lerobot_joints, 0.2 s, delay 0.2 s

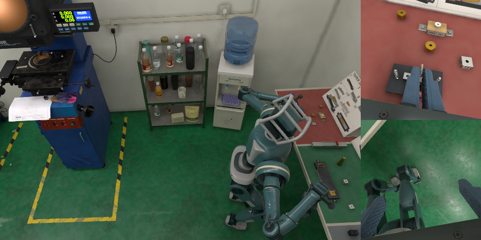R joints 12 94 25 135 -58 113 -116, 242 -332 212, 0 1 -100, -21 -98 -1, 110. L joints 103 139 -112 136 -130 39 26, 291 521 60, 75 25 -62, 28 -96 -6, 6. Torso joints 337. Base. Camera -226 -1044 1654, -18 61 -77, 97 24 -3
{"right_j1.pos": 12.4, "right_j2.pos": 93.7, "right_j3.pos": 25.3, "right_j4.pos": 135.1, "right_j5.pos": -58.4, "right_j6.pos": 112.5, "right_j7.pos": -115.6, "right_grip.pos": 100, "left_j1.pos": 102.6, "left_j2.pos": 138.5, "left_j3.pos": -112.2, "left_j4.pos": 136.0, "left_j5.pos": -129.6, "left_j6.pos": 39.3, "left_j7.pos": 25.5, "left_grip.pos": 5, "t1.pos": 337.5, "forward.pos": 0.0, "left.pos": 0.0, "turn_left.pos": 0.0}

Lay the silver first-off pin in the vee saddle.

{"right_j1.pos": 12.5, "right_j2.pos": 94.4, "right_j3.pos": 25.5, "right_j4.pos": 134.7, "right_j5.pos": -57.8, "right_j6.pos": 112.3, "right_j7.pos": -115.8, "right_grip.pos": 100, "left_j1.pos": 101.6, "left_j2.pos": 141.3, "left_j3.pos": -116.0, "left_j4.pos": 134.6, "left_j5.pos": -130.4, "left_j6.pos": 30.6, "left_j7.pos": 25.3, "left_grip.pos": 0, "t1.pos": 334.6, "forward.pos": -0.1, "left.pos": 0.2, "turn_left.pos": 0.0}
